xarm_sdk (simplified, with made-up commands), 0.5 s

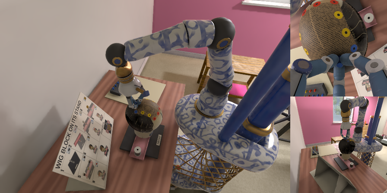R 331 323 308, -15 -17 -97, 61 76 -23, 4, tips 0 -8 146, 9 6 145, -9 6 145. Base. Camera 51 697 823, 37 -59 -71, -84 -55 2
arm.set_servo_cartesian([330.5, 322.7, 308.1, -166.7, -0.4, 140.9])
arm.set_gripper_position(25)
arm.move_thumb(0.0, -8.3, 145.5)
arm.move_index(9.1, 5.9, 145.5)
arm.move_middle(-9.2, 6.4, 145.4)
base.move(0.0, 0.0, 0.0)

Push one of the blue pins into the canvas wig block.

arm.set_servo_cartesian([331.4, 322.3, 308.7, -166.5, -0.3, 140.8])
arm.set_gripper_position(0)
arm.move_thumb(0.0, -1.4, 141.5)
arm.move_index(-0.9, -0.1, 140.5)
arm.move_middle(-0.2, 0.4, 140.4)
base.move(0.0, 0.1, 0.0)
